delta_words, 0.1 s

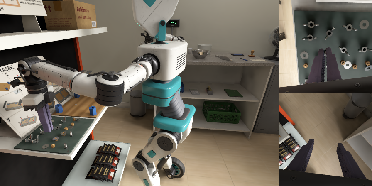R 26 302 1425, -25 89 38, 83 0 56, 58. L -380 394 548, -1 100 0, -2 0 100, 6. Base. Camera 435, -1 40 92, 100 1 0

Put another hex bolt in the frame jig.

R right 0 L right 11 up 3 away 24 tipaway 0 close 6 B500500500
